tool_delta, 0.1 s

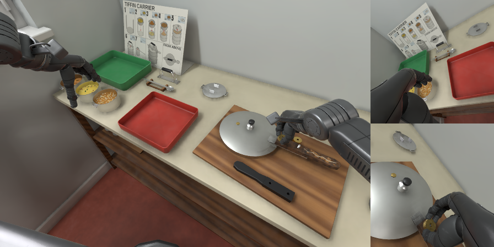R 284 497 367, 1 100 0, 16 0 99, 17, tips 17 30 124, 24 61 125, 6 63 125, -10 41 57, -21 41 52. L -309 316 429, 0 100 0, -22 0 -97, 96, tips 15 12 123, 21 -106 124, 4 -106 125, -13 -107 122, -28 -104 102. Base. Camera 1368, -5 75 67, 100 7 0

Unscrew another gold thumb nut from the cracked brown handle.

R497500500500500461485t499519494i499492498m500491496r499500499l500501498 L500500500500500500500 B500500500
